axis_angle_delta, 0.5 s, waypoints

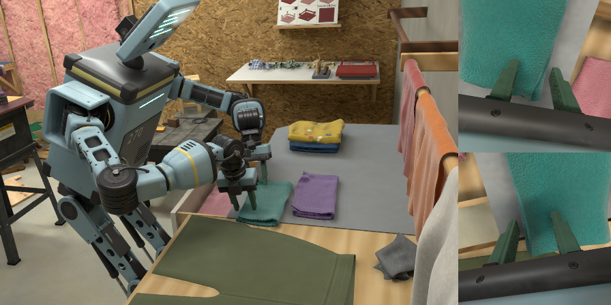R 530 -177 872, 12 23 -97, 99 7 14, 43. L 522 -15 871, 16 -22 -96, -99 -7 -15, 42. Base. Camera 895 -1268 1512, -32 87 -38, 94 32 -7

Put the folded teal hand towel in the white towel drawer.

right position: 0.0 0.0 -1.9
left position: 0.0 0.0 -1.8; rotation: 0.76 0.65 0.06 0.6
